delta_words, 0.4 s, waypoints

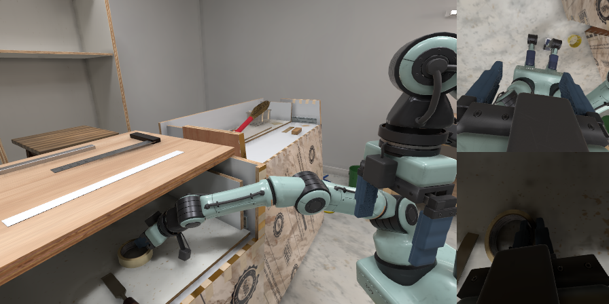R -265 463 572, -73 61 30, 38 0 92, 13. L 227 228 291, 0 100 0, -17 0 99, 94. Camera 1349, -1 33 94, 100 3 0

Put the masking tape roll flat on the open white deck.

R right 128 up 81 near 68 tipaway 1 ccw 11 tipleft 2 close 13 L right 0
